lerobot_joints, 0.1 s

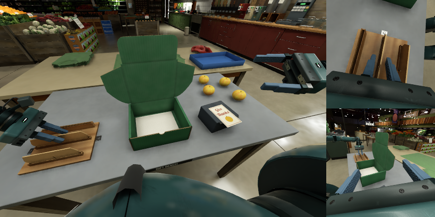R joints -2 51 50 108 -48 86 -59, 348 -376 274, 46 88 -7, 86 -43 29, 110. L joints 68 77 -69 102 -62 76 -69, 417 304 60, 0 -57 -82, -100 -1 0, 26. Torso joints 282. Base. Head -13 43. Camera 110 -18 415, 71 -16 -69, -22 -98 0
{"right_j1.pos": -2.3, "right_j2.pos": 51.4, "right_j3.pos": 49.9, "right_j4.pos": 108.5, "right_j5.pos": -47.6, "right_j6.pos": 86.4, "right_j7.pos": -58.5, "right_grip.pos": 100, "left_j1.pos": 68.0, "left_j2.pos": 77.1, "left_j3.pos": -69.2, "left_j4.pos": 102.0, "left_j5.pos": -62.4, "left_j6.pos": 76.5, "left_j7.pos": -69.2, "left_grip.pos": 24, "t1.pos": 281.8, "forward.pos": 0.0, "left.pos": 0.0, "turn_left.pos": 0.0, "pan.pos": -12.8, "tilt.pos": 43.2}

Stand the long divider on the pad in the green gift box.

{"right_j1.pos": -2.3, "right_j2.pos": 51.4, "right_j3.pos": 49.9, "right_j4.pos": 108.5, "right_j5.pos": -47.6, "right_j6.pos": 86.4, "right_j7.pos": -58.5, "right_grip.pos": 100, "left_j1.pos": 68.0, "left_j2.pos": 77.2, "left_j3.pos": -69.2, "left_j4.pos": 102.0, "left_j5.pos": -62.4, "left_j6.pos": 76.5, "left_j7.pos": -69.2, "left_grip.pos": 17, "t1.pos": 281.8, "forward.pos": -0.2, "left.pos": -0.1, "turn_left.pos": 0.0, "pan.pos": -12.8, "tilt.pos": 43.2}
